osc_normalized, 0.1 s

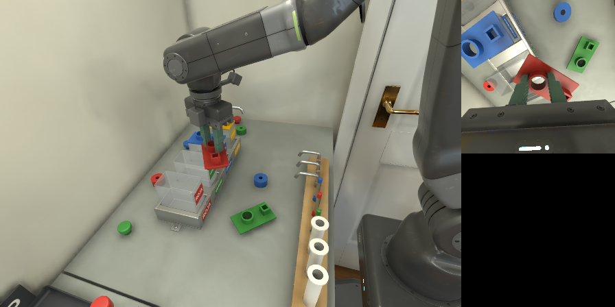R 562 -66 173, 0 0 -100, -92 40 0, 30. Base. Camera 342 376 516, 29 -74 -61, -95 -32 -7

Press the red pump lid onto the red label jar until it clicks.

[0.062, 0.072, 0.013, 0.003, -0.002, 0.209, 0.73, 0.000, 0.000, 0.000]
